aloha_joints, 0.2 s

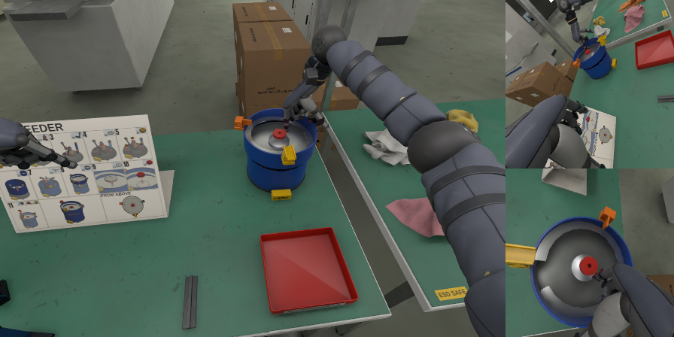R joints 78 25 -59 56 73 -94 -32, 646 -217 1021, -23 -35 -91, 48 77 -42, 72, tips 15 -12 123, 15 105 124, 6 44 74, -10 40 66, -22 39 59. L joints 76 87 -56 116 113 -74 -25, 419 331 1133, 0 0 -100, -58 82 0, 71, tips 15 12 123, 15 -104 124, 6 -44 75, -10 -40 66, -21 -39 60. Torso joints 728. Base. Head -6 48. Camera 129 -9 1438, 67 -7 -74, -11 -99 0
[1.321, 1.520, -0.982, 2.020, 1.980, -1.292, -0.435, 0.74, 0.015, 0.012, 0.123, 0.015, -0.104, 0.124, 0.006, -0.044, 0.075, -0.010, -0.040, 0.066, -0.021, -0.039, 0.060, 1.360, 0.438, -1.037, 0.986, 1.275, -1.643, -0.551, 0.75, 0.015, -0.012, 0.123, 0.015, 0.105, 0.124, 0.006, 0.044, 0.074, -0.010, 0.040, 0.066, -0.022, 0.039, 0.059, 0.728, 0.000, 0.000, 0.000, -0.112, 0.836]

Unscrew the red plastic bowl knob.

[1.323, 1.519, -0.981, 2.023, 1.979, -1.293, -0.430, 0.74, 0.015, 0.012, 0.123, 0.016, -0.106, 0.124, 0.006, -0.044, 0.074, -0.010, -0.040, 0.066, -0.021, -0.038, 0.060, 1.392, 0.412, -1.031, 0.931, 1.267, -1.644, -0.564, 0.73, 0.015, -0.010, 0.124, 0.015, 0.103, 0.124, 0.006, 0.044, 0.074, -0.010, 0.040, 0.066, -0.021, 0.039, 0.060, 0.728, 0.000, 0.000, 0.000, -0.113, 0.838]
